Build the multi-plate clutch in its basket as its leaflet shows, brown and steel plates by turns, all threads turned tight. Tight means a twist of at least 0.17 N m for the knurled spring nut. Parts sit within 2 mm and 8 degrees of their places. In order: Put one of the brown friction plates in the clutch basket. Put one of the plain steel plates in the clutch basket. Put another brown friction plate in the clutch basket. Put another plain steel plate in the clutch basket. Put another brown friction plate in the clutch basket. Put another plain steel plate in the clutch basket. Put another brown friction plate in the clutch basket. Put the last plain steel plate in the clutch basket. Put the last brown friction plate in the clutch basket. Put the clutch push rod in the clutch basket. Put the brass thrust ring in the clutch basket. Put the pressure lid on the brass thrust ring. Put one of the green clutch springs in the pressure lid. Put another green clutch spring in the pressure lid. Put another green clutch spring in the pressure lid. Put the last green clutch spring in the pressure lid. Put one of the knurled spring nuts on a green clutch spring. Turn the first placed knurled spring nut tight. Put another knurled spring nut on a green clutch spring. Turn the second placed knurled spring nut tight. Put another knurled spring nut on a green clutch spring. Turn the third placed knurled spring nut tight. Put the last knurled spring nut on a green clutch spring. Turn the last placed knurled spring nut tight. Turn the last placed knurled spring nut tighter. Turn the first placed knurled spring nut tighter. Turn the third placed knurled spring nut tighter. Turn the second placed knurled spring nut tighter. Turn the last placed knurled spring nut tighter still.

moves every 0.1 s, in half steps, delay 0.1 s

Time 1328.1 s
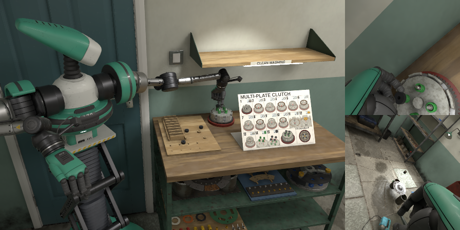C527 R433630388511599492579486440004t515532625i516561626m507543574r490540566l479539559e323594406 L574671629502598479510479403029t515482625i516420626m507456574r490460566l479461560e492620590

L511492481i500508499
L512486488i499508499
L502482497i499506499
L487482502i499499500
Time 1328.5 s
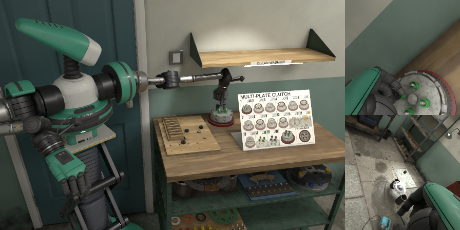C527 R433630388511599492579486440004t515532625i516561626m507543574r490540566l479539559e323594406 L576670626502598479510479403026t515482625i516427625m507456574r490460566l479461560e494617589

L465490500i500497501
L450496498
L453506500i500498500
L470514496
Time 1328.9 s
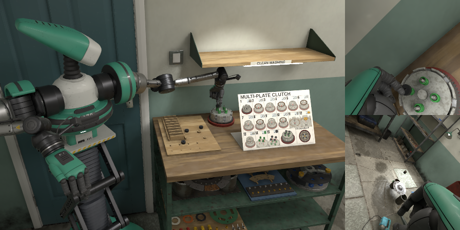C527 R433630388511599492579486440004t515532625i516561626m507543574r490540566l479539559e323594406 L570667625502598479510479403026t515482625i515425626m507456574r490460566l479461560e488624594

L492520498
L506516506
L510508515
L509504520
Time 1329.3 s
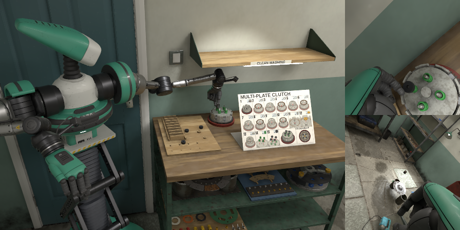C527 R432630388511599492579486440004t515532625i516561626m507543574r490540566l479539559e323594406 L567670626502598479510479403026t515482625i515427625m507456574r490460566l479461560e484628595

L515504518
L521504515i501496501
L525504508
L525502501
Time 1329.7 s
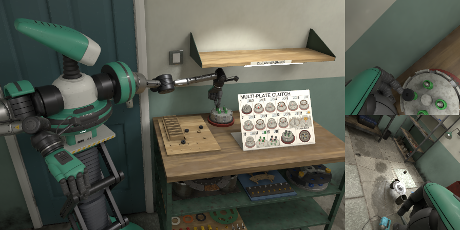C527 R432630388511599492579486440004t515532625i516561626m507543574r490540566l479539559e323594406 L569671630501598479511479403028t515482625i514422626m507456574r490460566l479461560e487625594

L525500494
L521498489i501504500
L514496485i501506500
L511496481
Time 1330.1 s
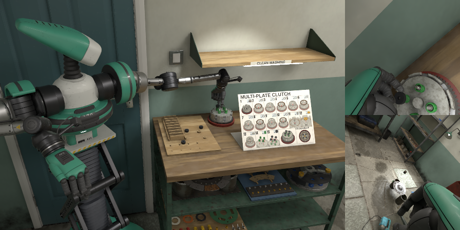C527 R433630388511599492579486440004t515532625i516561626m507543574r490540566l479539559e323594406 L573671629501598479510479403029t515482625i515419626m507456574r490460566l479461560e492620590

L511492481i500509499
L513484487i499509499
L501480494i499507499
L488482500i499499500
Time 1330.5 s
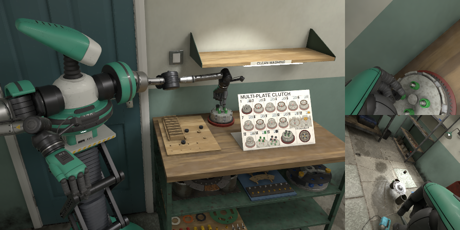C527 R433630388511599492579486440004t515532625i516561626m507543574r490540566l479539559e323594406 L576669626502598479510479403025t515482625i515428625m507456574r490460566l479461560e494618589

L467492501i500497500
L451498501e447550538
L453506500i500498500
L470512496
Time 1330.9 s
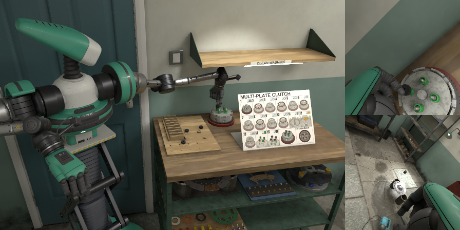C527 R433630388511599492579486440004t515532625i516561626m507543574r490540566l479539559e323594406 L570668625502598479510479403026t515482625i515426625m507456574r490460566l479461560e488624594

L490518497
L505516503
L511510513
L509504520
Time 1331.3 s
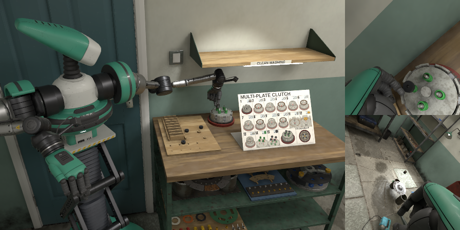C527 R432630388511599492579486440004t515532625i516561626m507543574r490540566l479539559e323594406 L567670626502598479510479403026t515482625i515426625m507456574r490460566l479461560e484628595

L514504520
L520504517i501496501
L525504508
L527502502
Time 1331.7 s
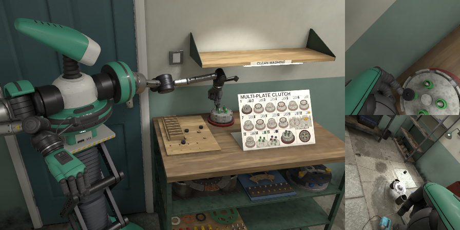C527 R432630388511599492579486440004t515532625i516561626m507543574r490540566l479539559e323594406 L569671630501598479511479403028t515482625i514422626m507456574r490460566l479461560e487624594

L525500494i502502500
L521498492i502504500
L516496484i502506500
L512496479i501508500
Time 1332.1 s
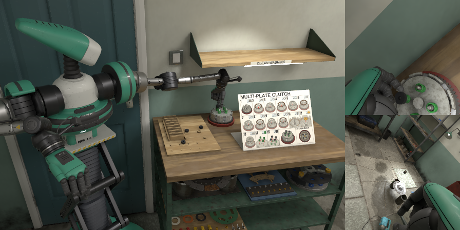C527 R433630388511599492579486440004t515532625i516561626m507543574r490540566l479539559e323594406 L573671629502598479510479403030t515482625i516419626m507456574r490460566l479461560e492620591

L511494481i500508499
L512486488
L502480497i499505499
L490482501i499499500
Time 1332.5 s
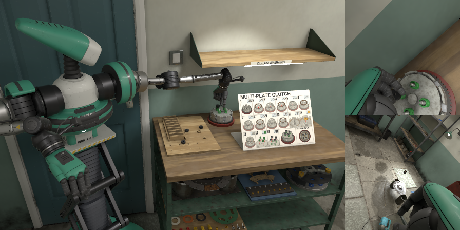C527 R433630388511599492579486440004t515532625i516561626m507543574r490540566l479539559e323594406 L576669626502598479510479403025t515482625i516427625m507456574r490460566l479461560e494618589

L468490499i499497500
L449496495
L444498499e443552536
L467496501
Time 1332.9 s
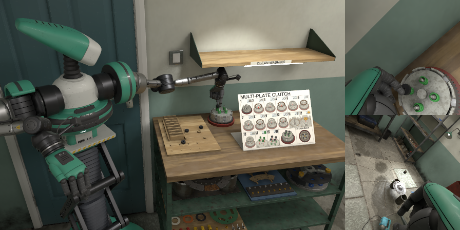C527 R433630388511599492579486440004t515532625i516561626m507543574r490540566l479539559e323594406 L570667625502598479510479403026t515482625i515425625m507456574r490460566l479461560e488624594

L488498500
hold
hold
hold
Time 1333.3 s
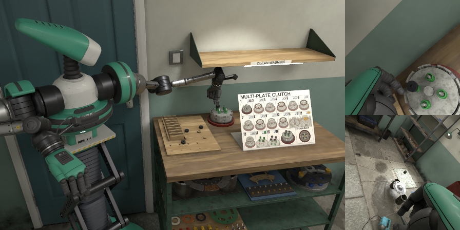C527 R433630388511599492579486440004t515532625i516561626m507543574r490540566l479539559e323594406 L566667625502598479510479403027t515482625i515425625m507456574r490460566l479461560e483627596

L501508498
L502518497
L506520501
L509516508501500498500
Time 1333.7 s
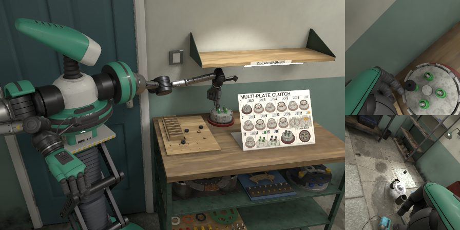C527 R432630388511599492579486440004t515532625i516561626m507543574r490540566l479539559e323594406 L566670625502598479510479403027t515482625i515425625m507456574r490460566l479461560e484628596

L508508514
L508504519
L515504518i501497501
L521504515i501496501
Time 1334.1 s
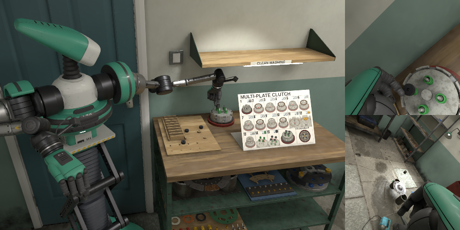C527 R432630388511599492579486440004t515532625i516561626m507543574r490540566l479539559e323594406 L567671628502598479510479403025t515482625i514428625m507456574r490460566l479461560e485627595

L527506509i502496501
L528504503
L526500495
L521498489i501505500
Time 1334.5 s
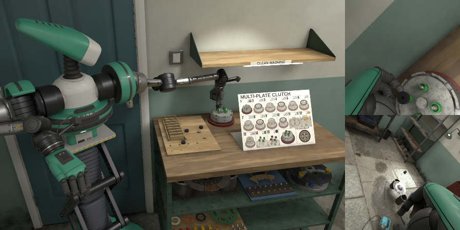C527 R433630388511599492579486440004t515532625i516561626m507543574r490540566l479539559e323594406 L572672630502598479510479403029t515482625i515420626m507456574r490460566l479461560e490622592

L514496485i500506500
L509496482i500507500
L509492485i500507500
L511486490i499505499
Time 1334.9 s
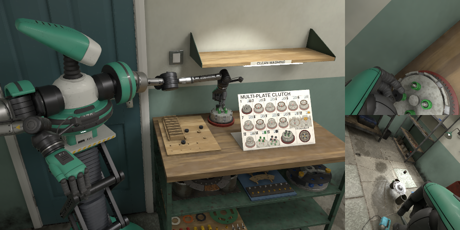C527 R433630388511599492579486440004t515532625i516561626m507543574r490540566l479539559e323594406 L575671626502598479510479403027t515482625i516424626m507456574r490460566l479461560e493620590

L502480497
L487482502i499499500
L465492500i500497500
L450498498
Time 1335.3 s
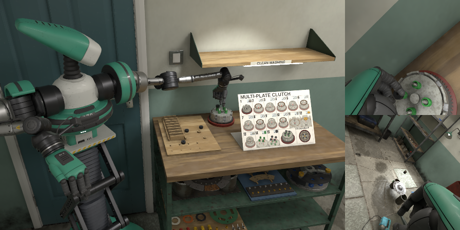C527 R433630388511599492579486440004t515532625i516561626m507543574r490540566l479539559e323594406 L574668626502598479510479403026t515482625i515427625m507456574r490460566l479461560e493619590

L453506500e454542531
L472514497
L491518499
L506516506
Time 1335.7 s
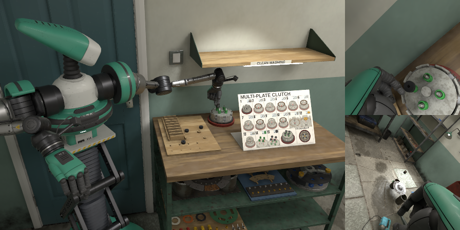C527 R432630388511599492579486440004t515532625i516561626m507543574r490540566l479539559e323594406 L566670625503598479510479403027t515482625i515425625m507456574r490460566l479461560e484627596

L511508513
L509504520
L515504518i501497501
L521504515
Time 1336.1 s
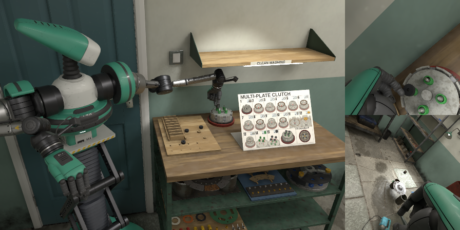C527 R432630388511599492579486440004t515532625i516561626m507543574r490540566l479539559e323594406 L567671628502598479511479403025t515482625i514427625m507456574r490460566l479461560e485626595

L525504508i501498501
L527502502i502501500
L525500494i502503500
L521496489i502505500
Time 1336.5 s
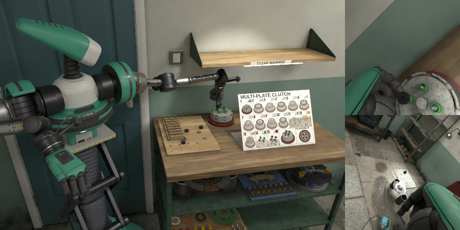C527 R433630388511599492579486440004t515532625i516561626m507543574r490540566l479539559e323594406 L572672630502598479511479403029t515482625i515420626m507456574r490460566l479461560e489622593

L516496484i501506500
L511496481i500507499
L510492483i499508499
L511484490
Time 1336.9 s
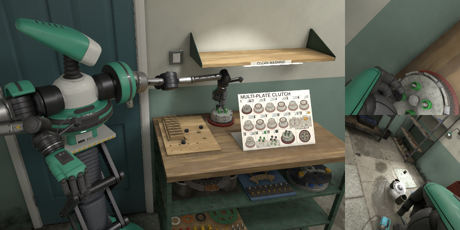C527 R433630388511599492579486440004t515532625i516561626m507543574r490540566l479539559e323594406 L575671626502598479510479403027t515482625i516425626m507456574r490460566l479461560e493619590

L502480497
L487484502i500498500
L467492501
L452498499i500497500
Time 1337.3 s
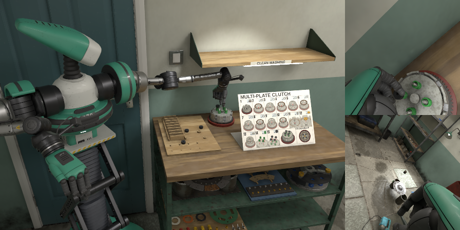C527 R433630388511599492579486440004t515532625i516561626m507543574r490540566l479539559e323594406 L574668626502598479510479403026t515482625i516427625m507456574r490460566l479461560e493619590

L454506498
L470514496
L491518499
L504516505e503490502
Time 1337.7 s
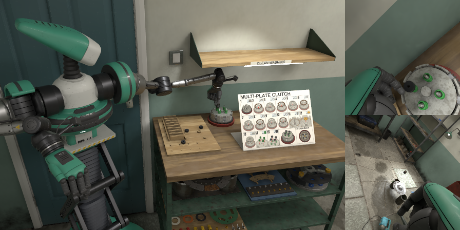C527 R432630388511599492579486440004t515532625i516561626m507543574r490540566l479539559e323594406 L567669625503598479510479403027t515482625i515425625m507456574r490460566l479461560e484628595

L511508513e510482499
L509504520
L514504520
L521504515
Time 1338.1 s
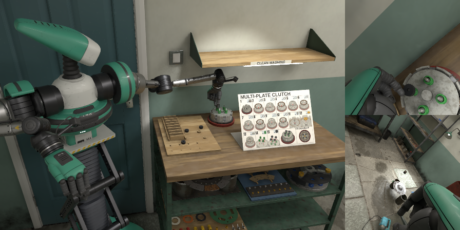C527 R432630388511599492579486440004t515532625i516561626m507543574r490540566l479539559e323594406 L567671628502598479511479403026t515482625i514427625m507456574r490460566l479461560e485626595

L526504507i501498501
L528502500
L525500494
L521498489i502505500
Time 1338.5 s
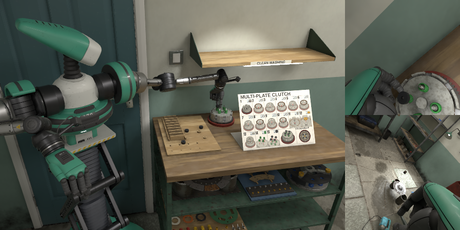C527 R433630388511599492579486440004t515532625i516561626m507543574r490540566l479539559e323594406 L572672630502598479510479403029t515482625i514420626m507456574r490460566l479461560e489622593

L516496484i502507500
L512496479i501508500
L513492482i500509499
L512484488i499509499
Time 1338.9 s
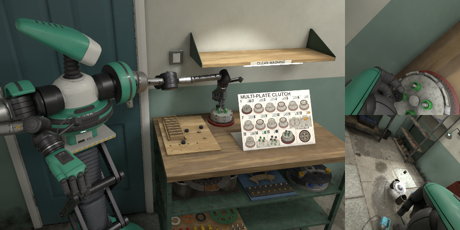C527 R433630388511599492579486440004t515532625i516561626m507543574r490540566l479539559e323594406 L575671627502598479510479403028t515482625i516422626m507456574r490460566l479461560e492619590

L502480497i499504499
L487484502i499498500
L467492501i500496500
L452498499
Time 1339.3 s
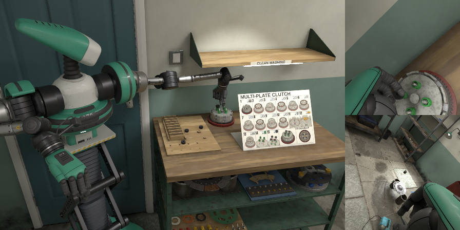C527 R433630388511599492579486440004t515532625i516561626m507543574r490540566l479539559e323594406 L575668626502598479510479403025t515482625i515428625m507456574r490460566l479461560e493618590

L454504498
L470512496
L489518498
L504518505
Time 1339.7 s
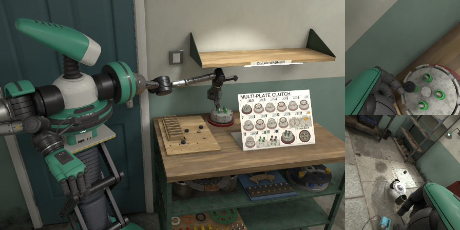C527 R432630388511599492579486440004t515532625i516561626m507543574r490540566l479539559e323594406 L566670625503598479510479403027t515482625i515425625m507456574r490460566l479461560e484628596

L509510512
L510504518
L515504518
L521504515i501497501
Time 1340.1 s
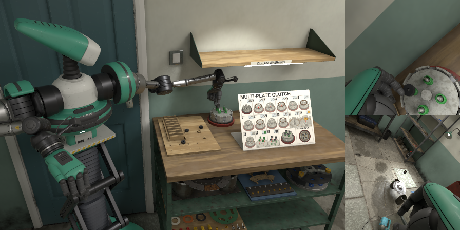C527 R432630388511599492579486440004t515532625i516561626m507543574r490540566l479539559e323594406 L567671628502598479510479403026t515482625i515427625m507456574r490460566l479461560e485627595

L525506508
L526504504
L524502496
L522498490i501505500
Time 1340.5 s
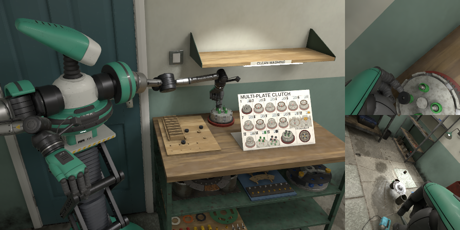C527 R433630388511599492579486440004t515532625i516561626m507543574r490540566l479539559e323594406 L571672630502598479510479403029t515482625i515420626m507456574r490460566l479461560e489622592

L516496484i501506500
L511496481i500507500
L510494480i500507499
L510486487i500508499e512476496
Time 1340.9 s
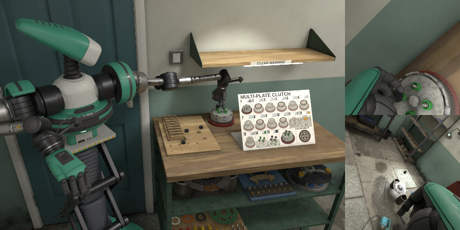C527 R433630388511599492579486440004t515532625i516561626m507543574r490540566l479539559e323594406 L575671627502598479510479403028t515482625i516422626m507456574r490460566l479461560e493620590

L503482495e503484502
L490482501i499499500e492504514
L468492499i499497500e465536531
L448494497e446554540
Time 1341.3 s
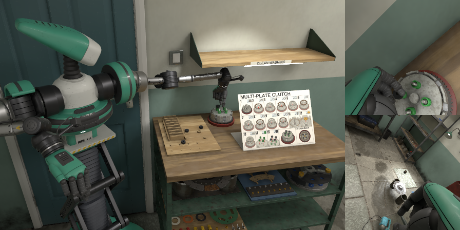C527 R433630388511599492579486440004t515532625i516561626m507543574r490540566l479539559e323594406 L574668625502598479510479403026t515482625i515427625m507456574r490460566l479461560e493618590

L444496499i500498500e447554534
L465498500
hold
hold
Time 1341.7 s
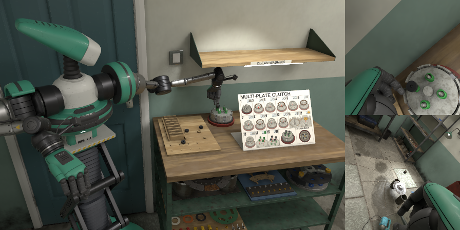C527 R432630388511599492579486440004t515532625i516561626m507543574r490540566l479539559e323595406 L566668625503598479510479403027t515482625i515425625m507456574r490460566l479461560e483627597

L503500499
L502502501
L500512500499498502500
L503518499
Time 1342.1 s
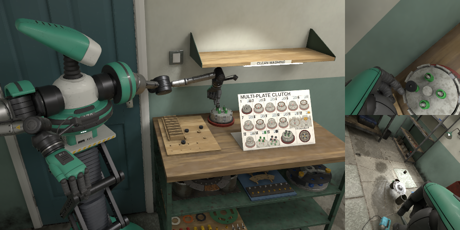C527 R433630388511599492579486440004t515532625i516561626m507543574r490540566l479539559e323594406 L566668625502598479510479403027t515482625i515425625m507456574r490460566l479461560e483627597

L508518502
L511514509
L509506517
L511504521
